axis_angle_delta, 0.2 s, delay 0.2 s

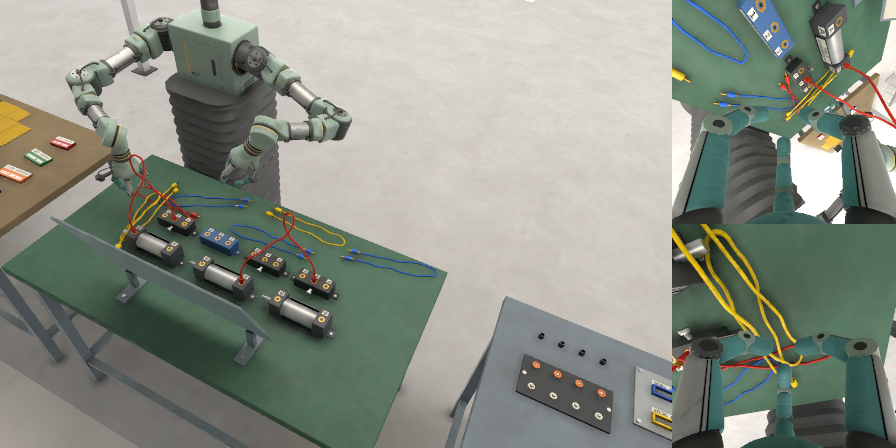R 529 -29 94, 0 0 -100, -72 -69 0, 28, tips 0 -22 133, 19 11 133, -19 11 132. L 431 334 241, 18 -51 -84, 96 -10 27, 41, tips 0 28 146, 25 -14 147, -25 -15 146. Base. Camera 1342 1115 1234, -64 -28 -71, -45 89 6

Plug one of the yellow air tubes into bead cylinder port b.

right position: 0.0 0.2 -0.9; rotation: 0.38 -0.91 0.18 0.1; thumb: 0.0 0.0 0.0; index: 0.0 0.0 0.0; middle: 0.0 0.0 0.0
left position: 0.0 0.0 0.0; gripper: 4.0; thumb: 0.0 0.0 0.0; index: 0.0 0.0 0.0; middle: 0.0 0.0 0.0
base: 0.0 0.0 0.0
